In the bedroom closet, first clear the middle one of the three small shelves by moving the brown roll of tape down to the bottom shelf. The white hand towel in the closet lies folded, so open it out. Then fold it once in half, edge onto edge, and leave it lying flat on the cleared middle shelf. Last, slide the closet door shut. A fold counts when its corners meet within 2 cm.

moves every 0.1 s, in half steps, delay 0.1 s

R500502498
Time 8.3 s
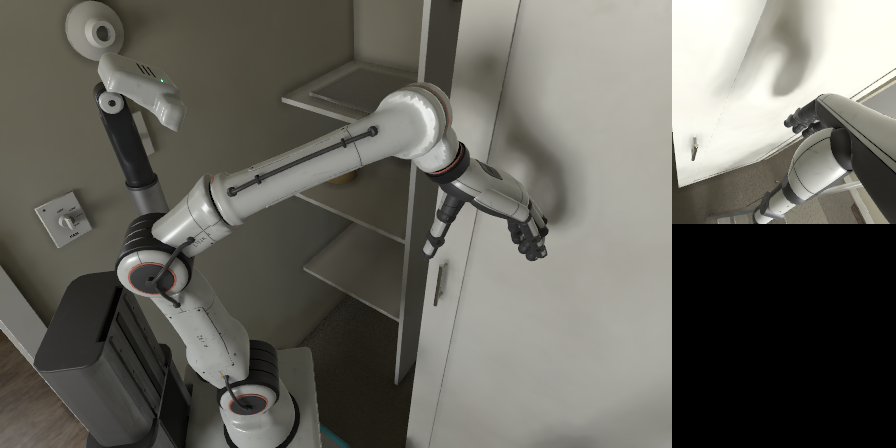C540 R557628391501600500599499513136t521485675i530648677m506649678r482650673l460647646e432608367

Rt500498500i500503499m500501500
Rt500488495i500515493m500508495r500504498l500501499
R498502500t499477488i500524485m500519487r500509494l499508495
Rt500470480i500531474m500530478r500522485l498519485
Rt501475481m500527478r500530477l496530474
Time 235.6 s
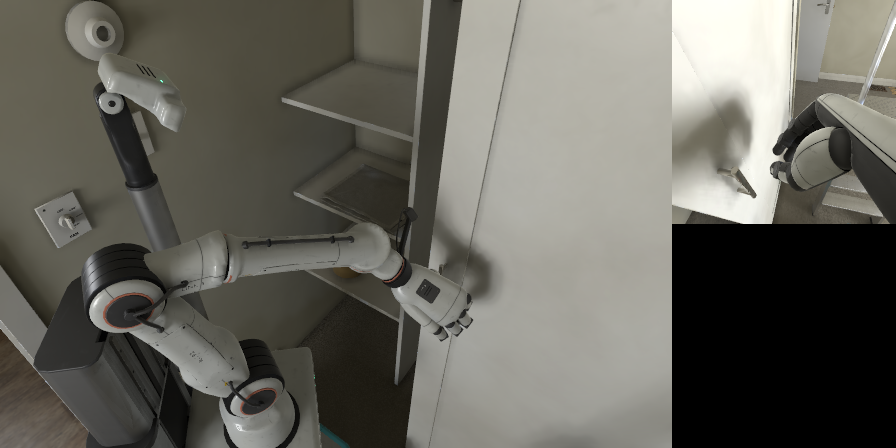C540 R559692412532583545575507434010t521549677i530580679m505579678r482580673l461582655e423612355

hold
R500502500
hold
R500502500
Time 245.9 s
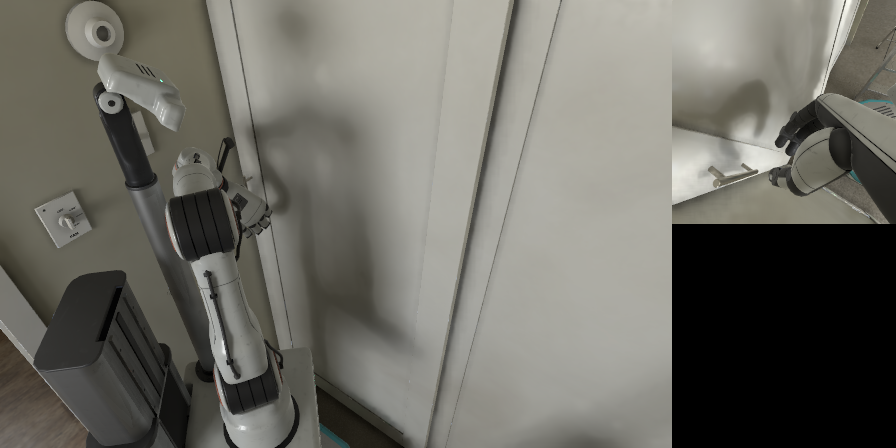C540 R429697512482571568581550469033t519539677i531594677m505593678r482593673l461596655e446608383

Ri499499501
hold
hold
Rt501501499
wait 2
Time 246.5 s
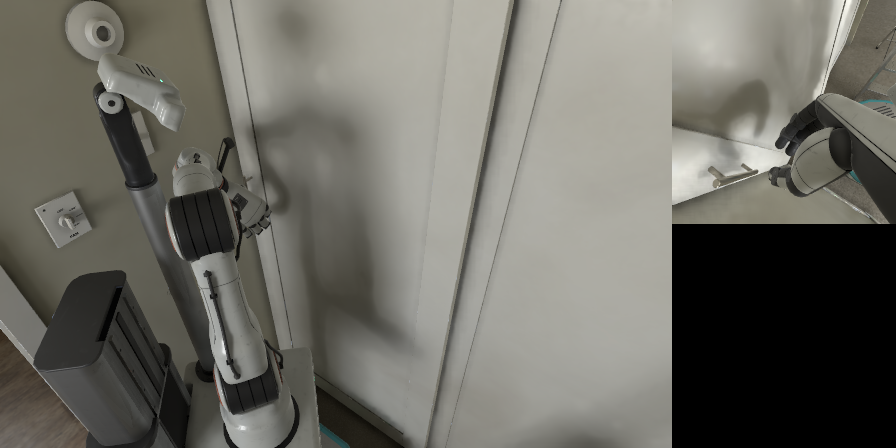C540 R429697512482571568581550469031t520540677i530593678m505593678r482593673l461596655e446608383

hold
hold
hold
hold
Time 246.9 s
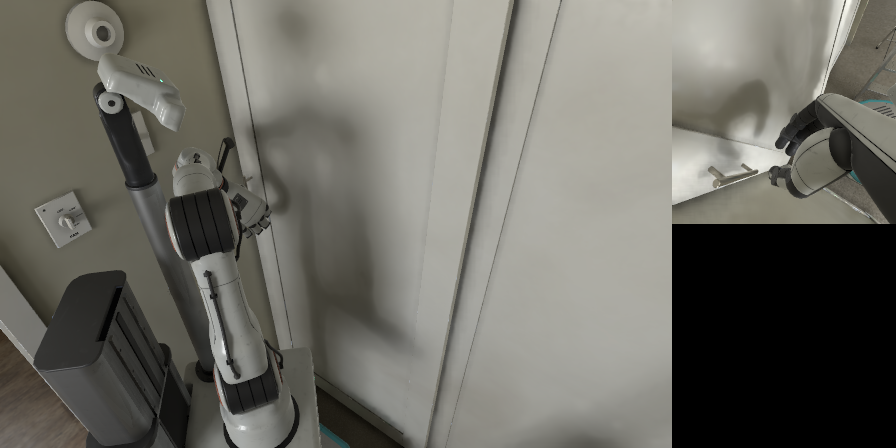C540 R429697512482571568581550469031t521541676i530593678m505593678r482593673l461596655e446608383

done
